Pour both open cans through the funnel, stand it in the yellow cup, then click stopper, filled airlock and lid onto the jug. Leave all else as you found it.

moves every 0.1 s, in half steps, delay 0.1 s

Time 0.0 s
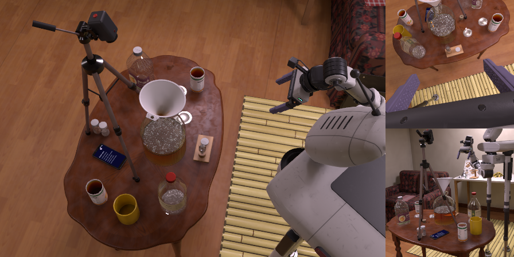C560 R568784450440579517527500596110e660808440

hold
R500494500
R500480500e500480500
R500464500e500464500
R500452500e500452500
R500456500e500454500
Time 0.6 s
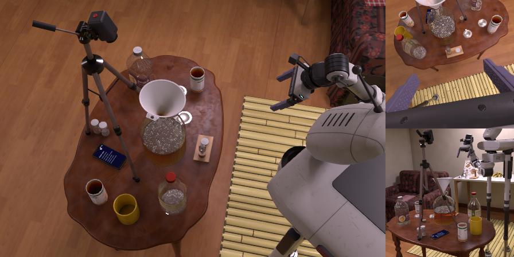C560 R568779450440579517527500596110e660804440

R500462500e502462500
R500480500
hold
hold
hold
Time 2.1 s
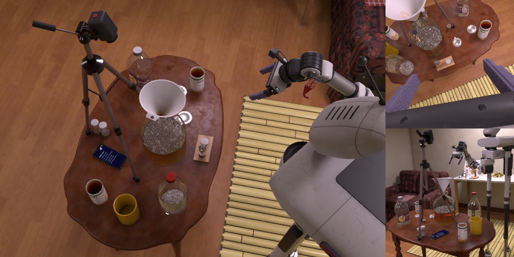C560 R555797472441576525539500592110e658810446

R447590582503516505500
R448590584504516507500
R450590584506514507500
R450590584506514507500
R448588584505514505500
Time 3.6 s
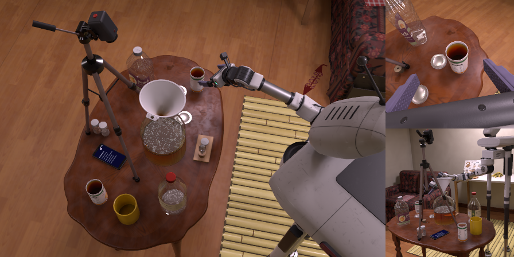C560 R517864536447566554572500570110e628846464

R469556555502508502500
R479538539502506500500
R490518520502504500500
hold
hold
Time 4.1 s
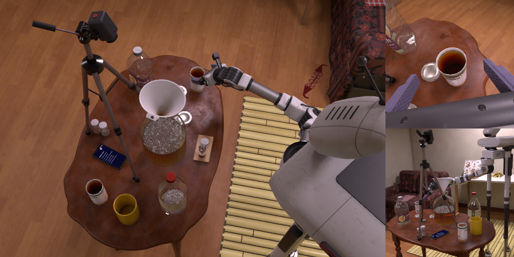C560 R512875546450565557575500566110e618851467

hold
R492516512
R484534522
R477554527
R477562527
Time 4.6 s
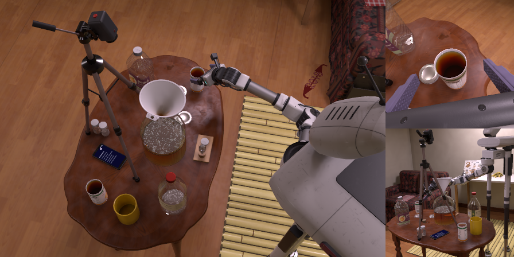C560 R509881549450565558575500566110e614853467

R479564525
R482560524
R485548517
R490536512
R493526507
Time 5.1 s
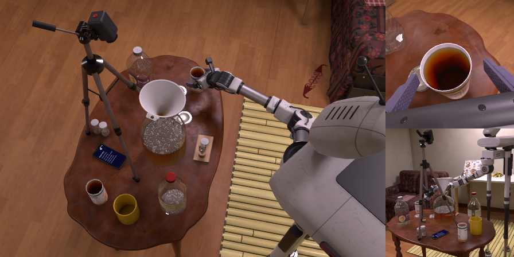C560 R505894555450565558575500566110e607856468

R493524507
R495516505
hold
hold
hold
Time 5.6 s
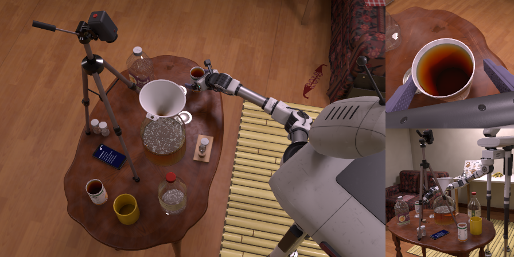C560 R504898556450565558575500566110e606857468

hold
R500500500500500502460
R500500500500500502460
R500500500500500500460
hold
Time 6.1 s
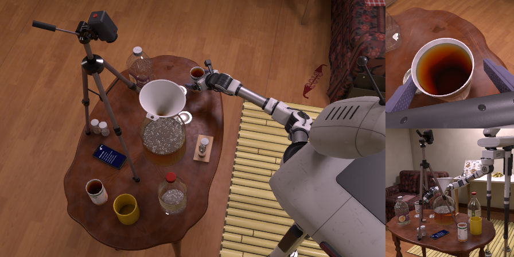C560 R504898556450564558575500566101e606858467

R500500500500500500460
R500500500500500500460
R500500500500500500460
R500500500500500500490
R500500500500500500490
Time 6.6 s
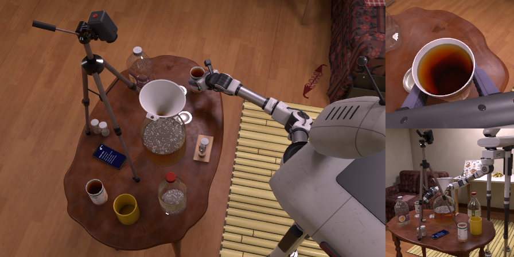C560 R504898556450564558575500566064e606858467

R500500500500500500490
hold
hold
hold
hold
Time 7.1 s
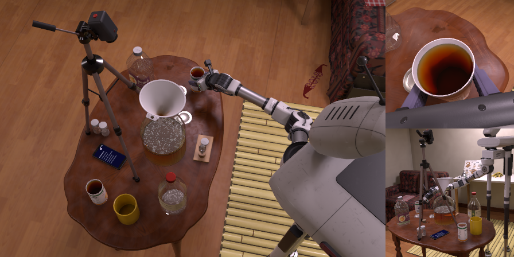C560 R504898556450564558575500566064e606858467

R500484500
R500466500
R500442500e509470514
R500426498
R499410494502498500500
